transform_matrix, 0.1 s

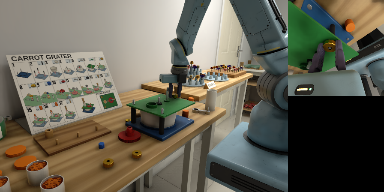R 417 3 108, 1 0 -100, -59 -81 -1, 25. Camera -3 691 328, 64 -72 -28, -75 -67 2
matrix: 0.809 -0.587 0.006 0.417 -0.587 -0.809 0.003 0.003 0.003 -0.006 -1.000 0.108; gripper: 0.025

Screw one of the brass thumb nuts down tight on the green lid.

matrix: 0.825 -0.566 0.006 0.418 -0.566 -0.825 0.003 0.001 0.003 -0.006 -1.000 0.109; gripper: 0.037
